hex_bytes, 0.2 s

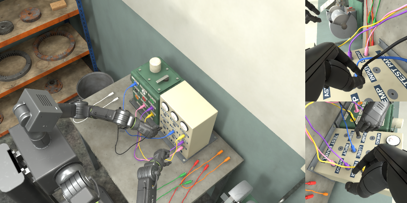R 59 1254 578, 70 69 19, -26 0 97, 9, tips 13 24 104, 13 55 105, 5 36 62, -8 34 56, -18 33 50. L 0 1308 758, 63 63 46, -59 -1 81, 0, tips 12 -32 104, 13 -47 106, 6 -38 54, -8 -35 47, -18 -34 43. Base. Camera 1464, -1 81 59, 100 1 0

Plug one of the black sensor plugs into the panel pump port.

800800800800800800E078008008008008008008008008008008008008008008007C58598798138047F9FFF800800800800800800800800800800800800800800800800800800
